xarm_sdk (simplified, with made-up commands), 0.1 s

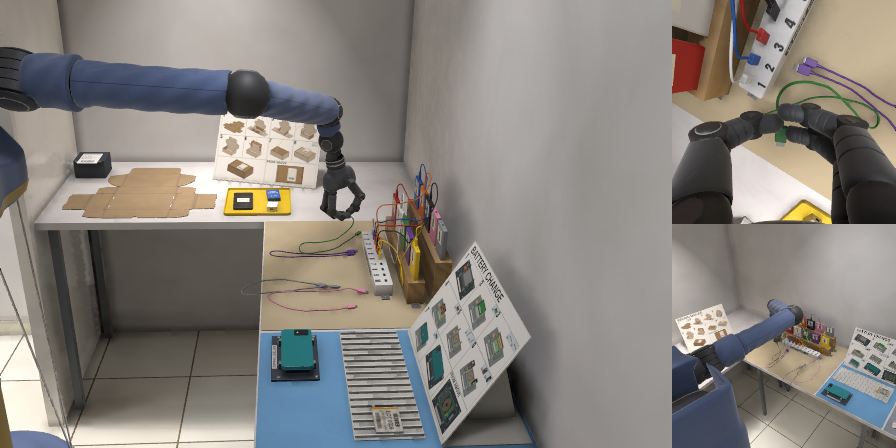R 513 -1029 101, 9 -20 -98, -57 79 -22, 0, tips 0 -12 159, 15 2 159, -15 13 160. Base. Camera -1539 -1181 1012, 91 8 -42, 10 -99 3
arm.set_servo_cartesian([512.7, -1028.9, 101.2, -167.6, -2.6, -144.8])
arm.set_gripper_position(0)
arm.move_thumb(0.0, -12.4, 158.7)
arm.move_index(15.2, 1.6, 158.6)
arm.move_middle(-15.2, 13.1, 160.0)
base.move(0.0, 0.0, 0.0)

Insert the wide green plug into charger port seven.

arm.set_servo_cartesian([496.2, -1034.4, 101.4, -165.1, -7.0, -132.0])
arm.move_thumb(0.0, -5.8, 155.0)
arm.move_index(15.2, -0.7, 156.9)
arm.move_middle(-15.2, 6.3, 157.0)
